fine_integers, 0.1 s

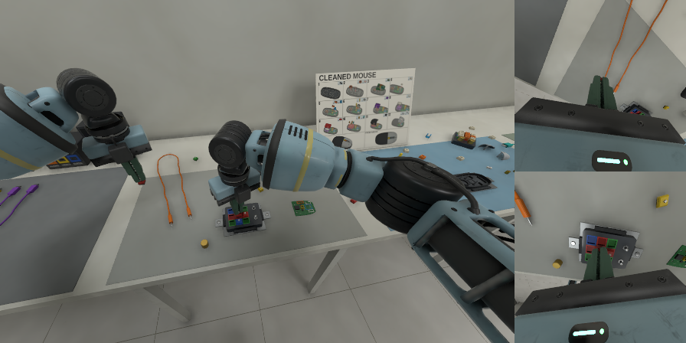R 508 53 47, -1 2 -100, 54 -84 -2, 3. L 550 303 130, 0 1 -100, 54 -84 0, 3. Base. Head 0 43. Camera 215 0 458, 73 0 -68, 0 -100 0
50834,5284,4749,-29910,-8852,12,259,55000,30315,12986,-30077,-8908,-41,255,0,0,0,-13,7510

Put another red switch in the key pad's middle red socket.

50868,5284,4761,-29806,-8821,104,284,55021,30316,12968,-30078,-8907,-40,242,8,-13,-1,-8,7500
